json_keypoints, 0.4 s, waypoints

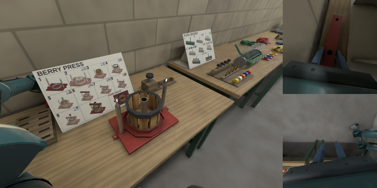R 456 -493 284, 0 0 -100, -95 31 0, 33. L 476 670 23, 59 -23 -77, -54 -83 -17, 40. Base. Head 23 38. Camera 109 34 498, 73 31 -62, 39 -92 0
{"right": {"points": [455.8, -493.7, 404.1, 480.6, -501.4, 284.0, 430.5, -485.0, 284.2]}, "left": {"points": [404.8, 697.2, 116.3, 459.7, 645.3, 18.3, 492.1, 695.0, 28.6]}, "base": [0.0, 0.0, 0.000], "head": [0.399, 0.664]}

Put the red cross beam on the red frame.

{"right": {"points": [455.8, -493.8, 404.1, 480.5, -501.4, 284.1, 430.4, -485.1, 284.2]}, "left": {"points": [404.0, 697.6, 127.2, 463.4, 652.4, 30.5, 487.5, 689.7, 38.5]}, "base": [0.1, -0.2, 0.000]}
